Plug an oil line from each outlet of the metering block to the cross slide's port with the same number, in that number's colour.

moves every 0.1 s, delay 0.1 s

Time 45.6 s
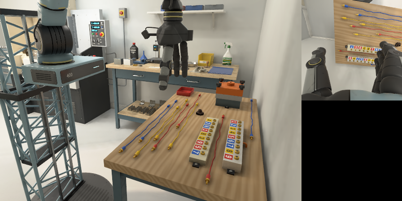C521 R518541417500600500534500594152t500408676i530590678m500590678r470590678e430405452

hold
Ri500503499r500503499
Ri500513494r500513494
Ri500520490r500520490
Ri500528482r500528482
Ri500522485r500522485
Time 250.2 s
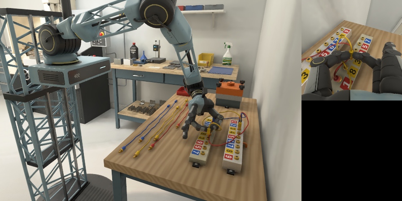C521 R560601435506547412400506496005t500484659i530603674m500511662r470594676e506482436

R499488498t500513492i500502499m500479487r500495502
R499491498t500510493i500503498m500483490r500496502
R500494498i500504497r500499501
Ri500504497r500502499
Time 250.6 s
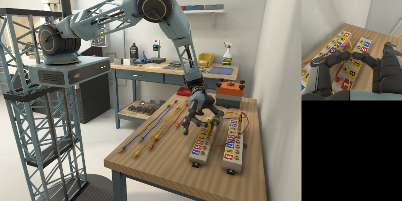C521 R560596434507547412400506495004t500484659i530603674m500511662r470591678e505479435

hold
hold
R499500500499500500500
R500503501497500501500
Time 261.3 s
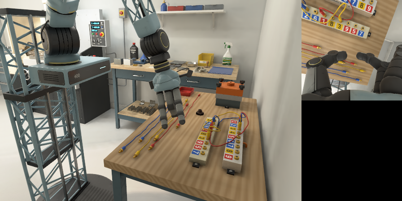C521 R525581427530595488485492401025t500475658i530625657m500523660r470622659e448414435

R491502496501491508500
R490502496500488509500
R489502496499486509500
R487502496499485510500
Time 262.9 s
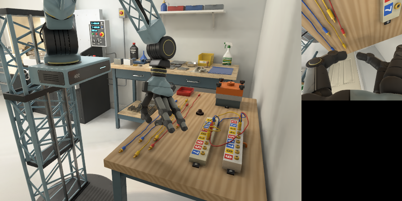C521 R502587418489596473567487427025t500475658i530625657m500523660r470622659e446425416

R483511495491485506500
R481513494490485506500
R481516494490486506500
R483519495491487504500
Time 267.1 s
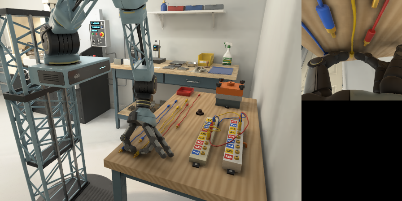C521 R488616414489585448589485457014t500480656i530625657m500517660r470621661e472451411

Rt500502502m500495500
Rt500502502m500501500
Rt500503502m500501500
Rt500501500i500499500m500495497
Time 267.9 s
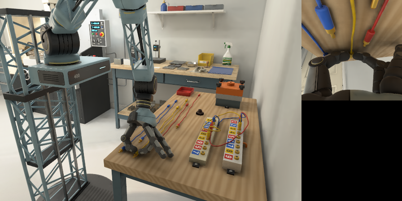C521 R488616414490585448589485457006t500483656i530620661m500512660r470617663e473451411

Rt500506498i500495504r500501499
Ri500496503m500487493r500499500
Rt500507497m500486492r500495504
R500500499m500485492r500494505
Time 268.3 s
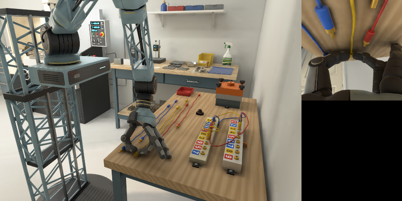C521 R489616414490585448589485457006t500483656i530614666m500512660r470616664e473451411

R500496499t500508497i500497502r500493504
R500492499t500509496i500497502m500484491r500498501
R500488500t500511495i500496503m500483490
R500486500t500509495i500493504m500486492r500493504e492487503
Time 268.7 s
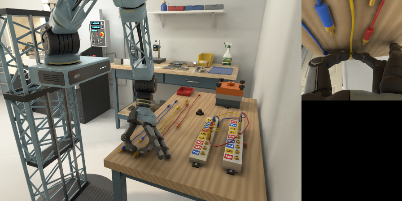C521 R489614414490585448589484457005t500482657i530612667m500511660r470610668e471448413

R500484500i500493504e490485503
R500483500i500494504r500492505
R500484500i500493504r500492504
R500490500
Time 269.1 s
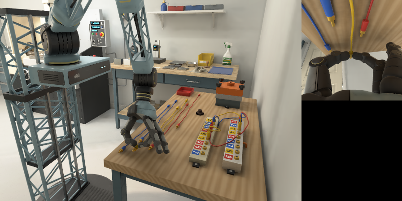C521 R489607414490585448589484457005t500483658i530605672m500511661r470603672e467441415

Ri500497501r500494503
Ri500498501r500496502
Ri500497501m500486492
R500498500
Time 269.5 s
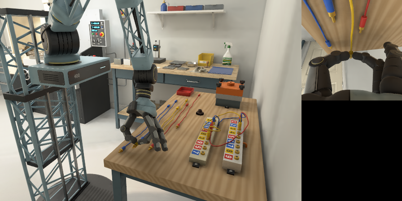C521 R489606414490585448589484457005t500483658i530599674m500511661r470596676e466440415

R502492500501500500500
R504484501503501499500i500497501r500499500
R508477502505502498500
R512473502507502497500e472473507
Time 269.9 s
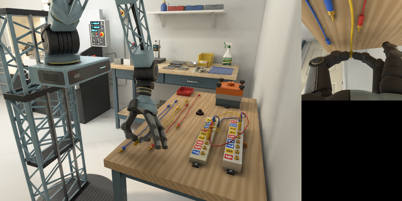C521 R490601414490586451589485456005t500483658i530595676m500511661r470595676e461433418

R519469503509503496500t500509495m500485491e467472507
R524466504511505495500t500511493m500482489e464473507
R529465506513505494500t500513492m500479487e463477503
R533466506515506493500t500515491m500477485
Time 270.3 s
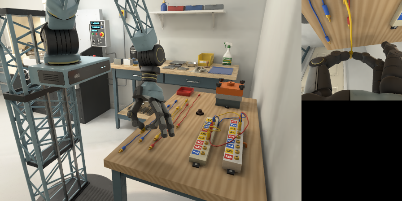C521 R499587416494593463585486449005t500483658i530594676m500511661r470595676e446422420

R535470506516506492500t500516490m500475483
R535475506516506491500t500518488m500472480
R535479507516506490500
R534482507515507490500t500519488m500471479
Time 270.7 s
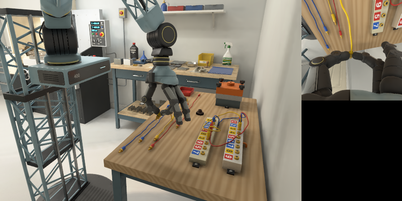C521 R512576419502598482580488441005t500483658i530594676m500511661r470595676e437420417

R534486507515507489500
R535489507515507489500
R535492507514507488500
R535494507514507488500
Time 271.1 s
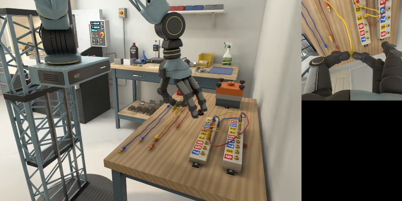C521 R527569423516599503572491431005t500483658i530594676m500511661r470595676e429426407

R535496508513507488500
R535498508513507487500e495525476
R535500508513507486500e498526477
R535501509512507486500
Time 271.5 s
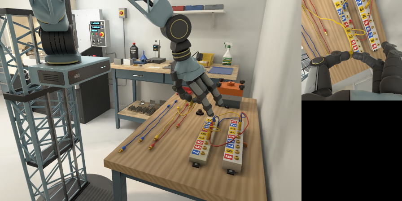C521 R545566427536591520561493421005t500483658i530594676m500511661r470595676e427438394

R536503509511507486500
R537505510511507486500
R538507510511508486500
R539509510510508485500
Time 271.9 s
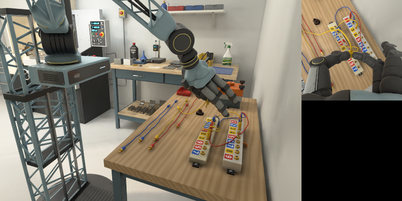C521 R561567431555578529552495415005t500483658i530594676m500511661r470595676e431450386

R541512511510508485500
R543516512509508485500
R543521512508507485500e538528500
R541525512507507486500e539534500
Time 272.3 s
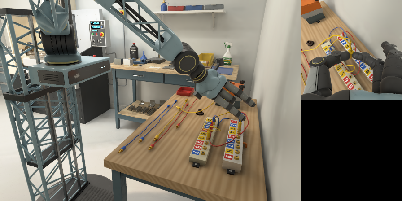C521 R577571434571563532542498409005t500483658i530594676m500511661r470595676e440458385

R533530509506506489500
R524533507504505492500
R515532506502503495500
R509528504e516524500
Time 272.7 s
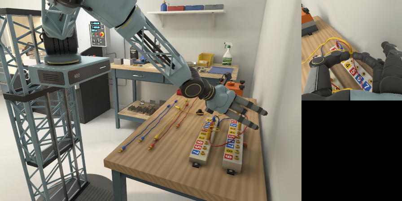C521 R593584439583547530534499406005t500483658i530594676m500511661r470595676e456476384

R504522502
R501516500t500516490i500498501m500475483r500498501
R500509501t500512492i500495502m500480487r500495502
Rt500509494m500485491
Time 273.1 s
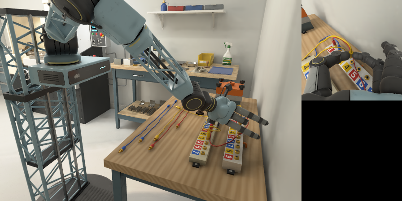C521 R594593439584546530534499406005t500483658i530594677m500511661r470594676e459482384

Ri500499500r500499501
Ri500502499r500502500
hold
hold
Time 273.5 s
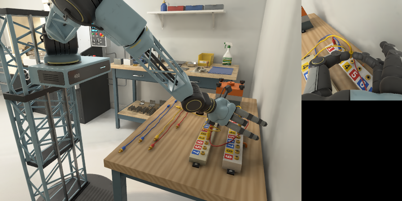C521 R594593439584546530534499406005t500483658i530592677m500511662r470593677e459482384

Ri500502499r500501499
hold
hold
hold
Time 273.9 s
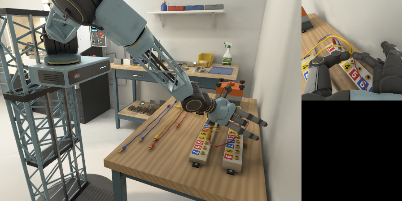C521 R594593439584546530534499406005t500483658i530594676m500511662r470593677e459482384

hold
hold
hold
hold
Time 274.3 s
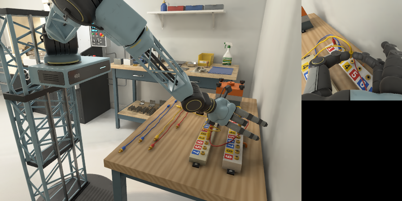C521 R594593439584546530534499406005t500483658i530594676m500511662r470594676e459482384

hold
hold
hold
hold
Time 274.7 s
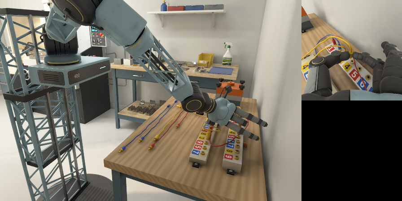C521 R594593439584546530534499406005t500483658i530594676m500511662r470594676e459482384

hold
hold
hold
hold
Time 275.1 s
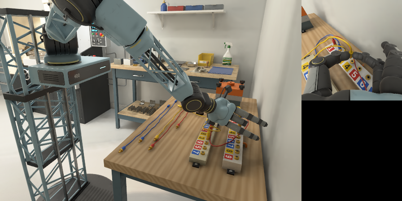C521 R594593439584546530534499406005t500483658i530594676m500511662r470594676e459482384

hold
hold
hold
hold
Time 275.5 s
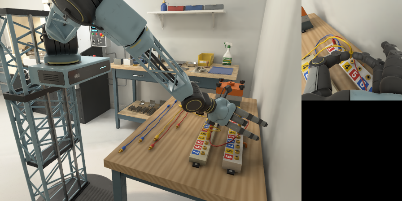C521 R594593439584546530534499406005t500483658i530594676m500511662r470594676e459482384

hold
hold
hold
hold
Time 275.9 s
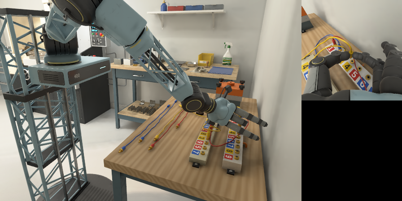C521 R594593439584546530534499406005t500483658i530594676m500511662r470594676e459482384

hold
hold
hold
hold
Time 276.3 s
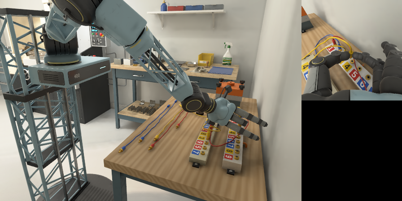C521 R594593439584546530534499406005t500483658i530594676m500511662r470594676e459482384

hold
hold
hold
hold
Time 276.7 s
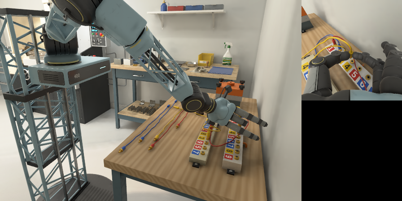C521 R594593439584546530534499406005t500483658i530594676m500511662r470594676e459482384

R499503497
R499506495
R499508495500500501500
R500507497
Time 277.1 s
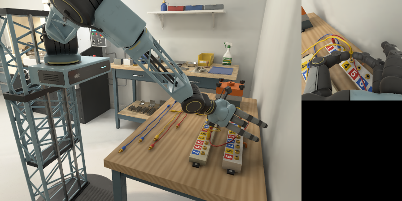C521 R594595438583547530534499406005t500483658i530594676m500511662r470594676e459484383

hold
R500501499
hold
hold
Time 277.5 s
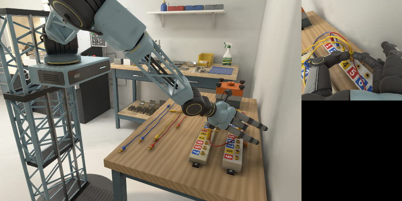C521 R594596437583547530534499406005t500483658i530594676m500511662r470594676e459485383

hold
R500502500
R500504500
R501505500
R502505500
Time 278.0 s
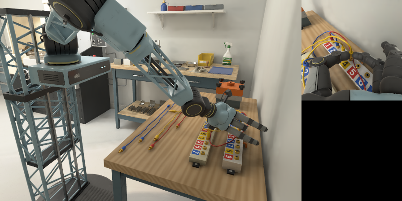C521 R594597437583547530534499406005t500483658i530594676m500511662r470594676e459486383

R501504501
R500504501e501503500
R499502500499500500500e501503500
Re499501499
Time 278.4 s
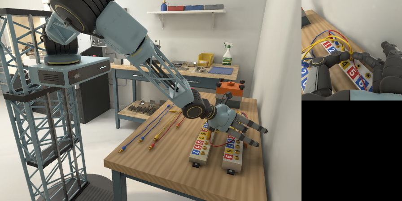C521 R594599437583547530534499406005t500483658i530594676m500511662r470594676e460487383

Rm500485492
hold
R500501500
R500505500
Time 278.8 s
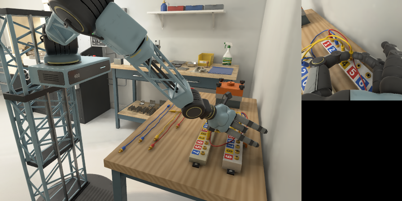C521 R594599437583547529534499406005t500483658i530594676m500511662r470594676e460488383

R500509500t500510493i500501500m500484490r500501500
R500508500t500512492m500481488
Rt500514491m500478486
Rt500515490m500476483
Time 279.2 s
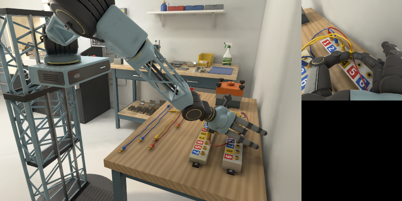C521 R594601437583547529534499406005t500483658i530595676m500511662r470595676e460489383

Rt500517489m500473481
Rt500518488m500471479
Rt500514491m500477485
Rt500505497m500491495
R500500500t500499500m500501500
hold
R501498500t500498500
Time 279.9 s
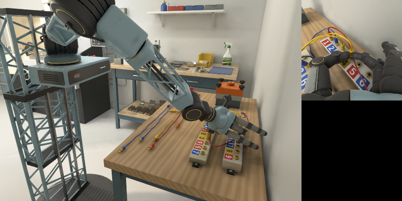C521 R594601437583547529534499406005t500483658i530595676m500511662r470595676e460489383

R502491501500503500500m500502500
R503483502500506500500t500496500m500504500
R504482503t500493500i500510495m500508499r500510495
R504487502t500494500i500517491m500508499r500517491
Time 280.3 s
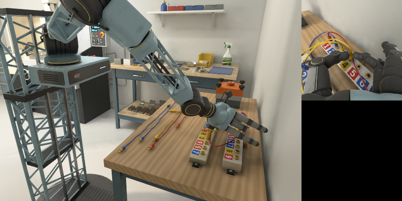C521 R595597438584547525529499404011t500480658i530595676m500514662r470595676e463482387

R502494499t500497500i500517490m500505499r500519489
R501498501t500501500i500516489r500516489
Ri500514489r500511491
Rt500501500i500511492r500510492
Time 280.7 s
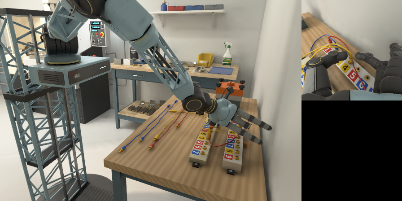C521 R596594438584547525529499404020t500477658i530617663m500520661r470617663e464478389

Rt500503500i500508494m500497499r500508494
Rt500505500m500494499
hold
Rt500504500m500495500
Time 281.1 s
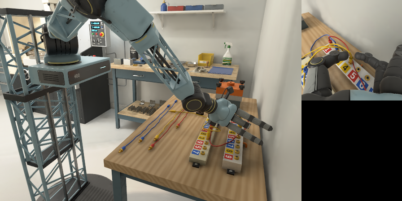C521 R596594438584547525529499404012t500481658i530625657m500516660r470624658e464478389

Rt500503500m500495500
Rt500503500m500495500
Rt500504500m500495500
Rt500504500m500495500
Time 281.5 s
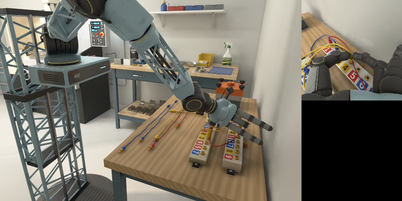C521 R596594438584547525529499404003t500484658i530625657m500510660r470624658e464478389

Rt500504500m500495500
Rt500504500m500495500
Rt500505500m500494500
Rt500505499
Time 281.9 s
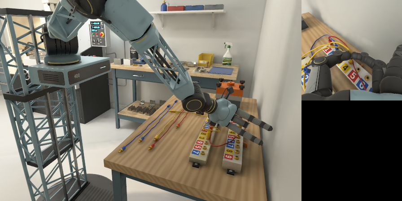C521 R596594438584547525529499404000t500487659i530625657m500508662r470624658e464478389

Rt500504497i500499501m500493496r500500499
R500500500t500511492i500496503m500482487r500497502
Rt500518487i500492506m500473479r500494505
Rt500519486i500492507m500471477r500493505
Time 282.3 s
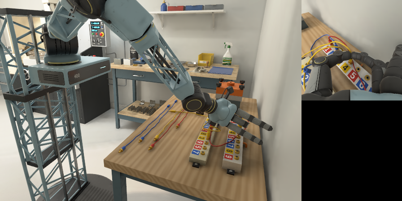C521 R596594438584547525529499404000t500488659i530621660m500507661r470617664e464478389

R500500500i500492506r500494504
R500504500i500492506r500496503e499506497
R500508500i500491506r500499501
R500511500i500497502
